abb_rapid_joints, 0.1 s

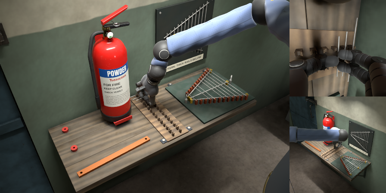R joints 68 73 -94 98 -50 -33 143, 733 -665 29, 37 -27 -89, 72 -52 46, 0, tips 0 -9 157, 15 10 160, -15 10 159. Torso joints 727. Base. Camera 289 333 925, 31 -71 -63, -92 -39 -2
MoveAbsJ [67.8,73.0,-93.6,98.2,-50.1,-33.1,143.3], vmax, fine, tool0;
g_MoveTo 0.0;
Set_thumb [0.0,-9.5,156.9];
Set_index [15.2,9.5,159.6];
Set_middle [-15.2,10.0,159.1];
Set_torso [726.6];
Set_base [0.0,0.0,0.0];

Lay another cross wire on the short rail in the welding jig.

MoveAbsJ [67.9,73.1,-93.5,98.4,-50.3,-33.1,143.4], vmax, fine, tool0;
g_MoveTo 0.1;
Set_thumb [0.0,-7.2,156.0];
Set_index [15.2,5.7,157.6];
Set_middle [-15.2,6.6,157.7];
